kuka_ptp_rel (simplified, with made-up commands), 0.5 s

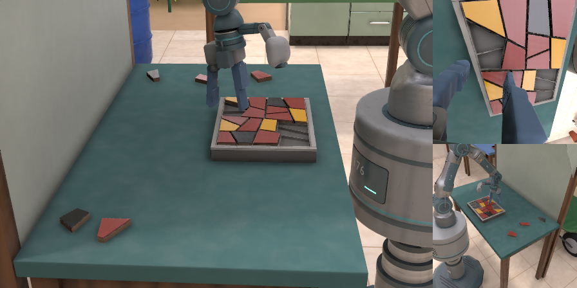R joints 26 22 120 6 48 -71, 409 -161 74, -12 14 -98, -65 74 18, 65. Torso joints 140. Base. Camera 870 1006 604, -29 -85 -45, -94 33 -2

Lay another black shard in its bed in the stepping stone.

PTP_REL {A1 10.63, A2 6.78, A3 -12.55, A4 -0.17, A5 3.30, A6 9.79}
GRIP(37.4)
